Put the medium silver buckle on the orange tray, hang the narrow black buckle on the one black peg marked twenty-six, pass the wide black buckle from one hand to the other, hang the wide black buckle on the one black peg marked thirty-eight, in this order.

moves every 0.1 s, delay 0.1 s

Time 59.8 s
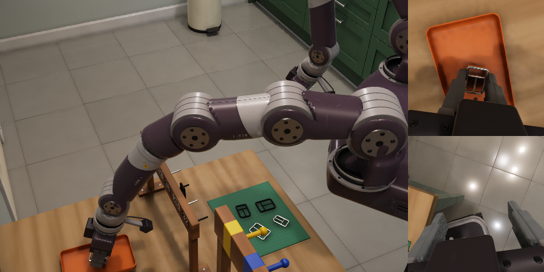C540 R563731558470593523561500579094e577609547 L439758437472596501506500600031e499648433

hold
hold
hold
L501499500500500500517
hold
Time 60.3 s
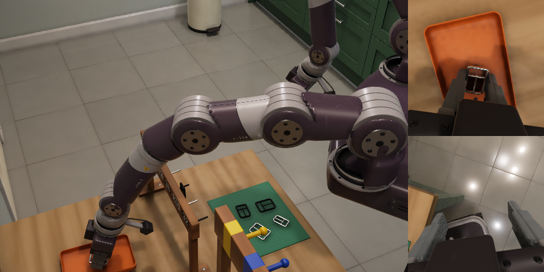C540 R563731558470593523561500579094e577609547 L438759437471596501506500600031e499649433

hold
hold
hold
hold
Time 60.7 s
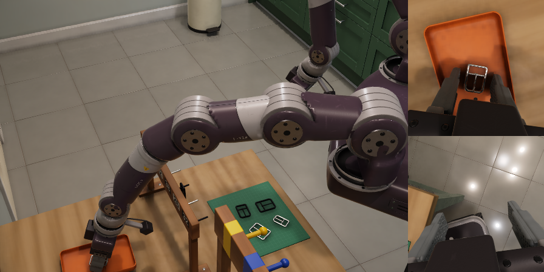C540 R563731558470593523561500579094e577609547 L438759437471596501506500600048e499650433

L501496500
L502492500
L502485499
L501479499
L502477500
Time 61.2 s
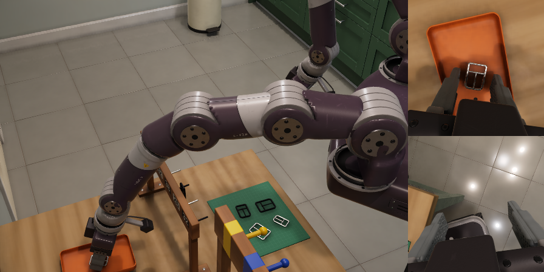C540 R563731558470593523561500579094e577609547 L439756437471596501506500600048e499646433

L502476500500500501500
L499470497501499501500
L498463494501498501497
L504457495501496502500
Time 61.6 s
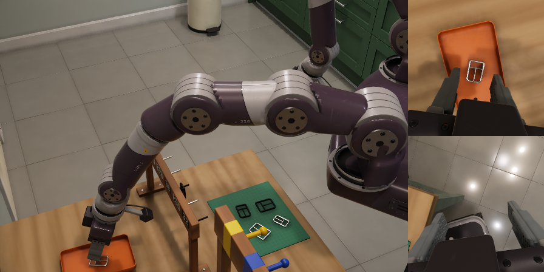C540 R563731558470593523561500579094e577609547 L438745436470595502506500600048e500636433

L513454497502494503500
L523455502503493503500
L530459507504492504500
L534463511505492504500
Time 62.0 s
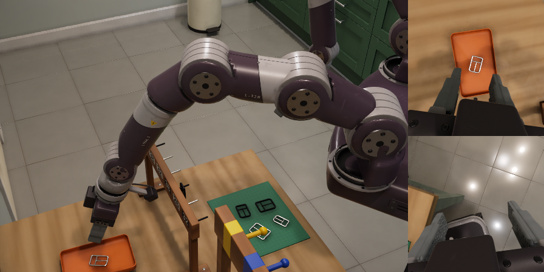C540 R563731558470593523561500579094e577609547 L443727435465594502498497600045e505616432

L536465513505493504500
L538467514504495504500
L540469515504497504500
L541471515504499503500
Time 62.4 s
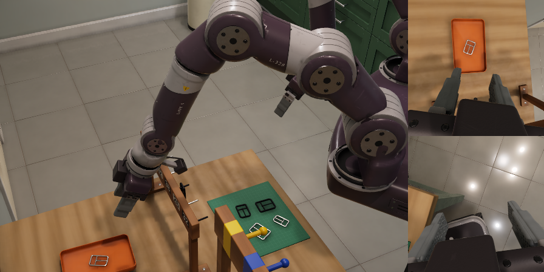C540 R563731558470593523561500579094e577609547 L458711441458591504488490599045e516598435

L541473517503500502500
L542476519501497501500
L543481521500494499500
L544492524500492497500
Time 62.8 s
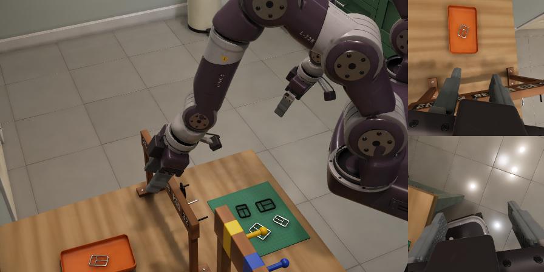C540 R563731558470593523561500579094e577609547 L476699448454588506486486598045e531585438

L544504525499492496500
L541516524497491495500
L537526522496491495500
L530536518495491495500
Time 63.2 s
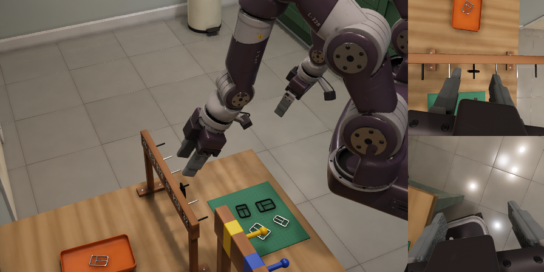C540 R563731558470593523561500579094e577609547 L494700458457590498473490596045e537582449

L521541514495492495500
L510539509497494496500
L502533504498495497500
L500519501
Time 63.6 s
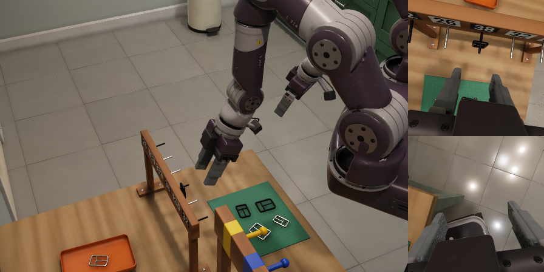C540 R563731559470593523561500579094e577609547 L502717464464592486461499592045e532594466

L500505500
hold
L501499499
hold
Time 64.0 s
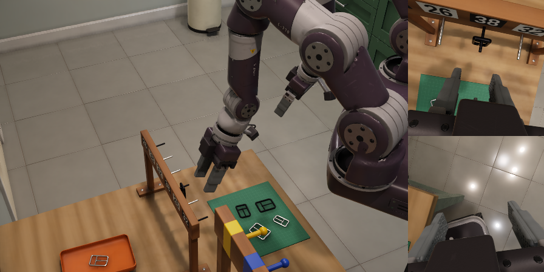C540 R563731558470593523561500579094e577609547 L502721465466593485459500591045e530599468

L499500499
L493500496
L486501492
L481502488
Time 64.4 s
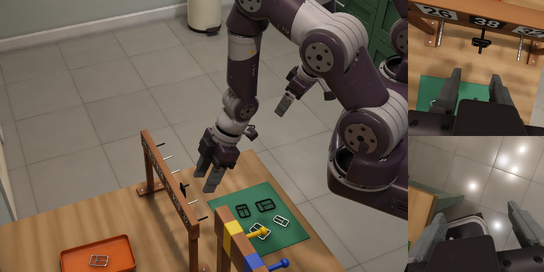C540 R563731559470593523561500579094e577609547 L501722464466593485459500591045e529599467

L479502487
L480501490
L485500492
L492499496
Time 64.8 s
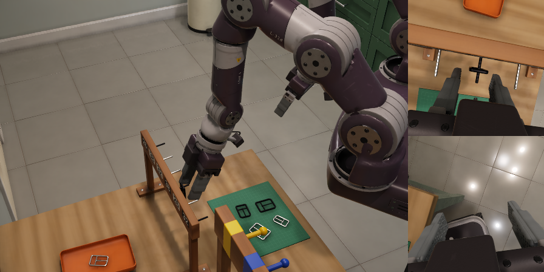C540 R563731558470593523561500579094e577609547 L492723460466593485459500591045e523601462

hold
hold
L502499499500500500469
hold
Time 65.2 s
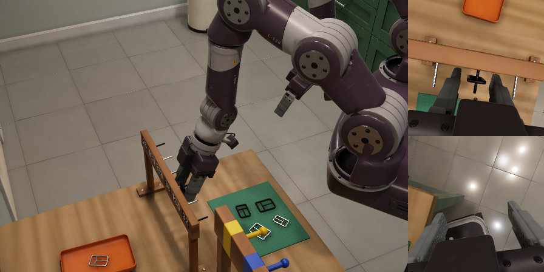C540 R563731558470593523561500579094e577609547 L490723459466593485459500591045e522601461

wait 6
L501500499
hold
hold
L503499499
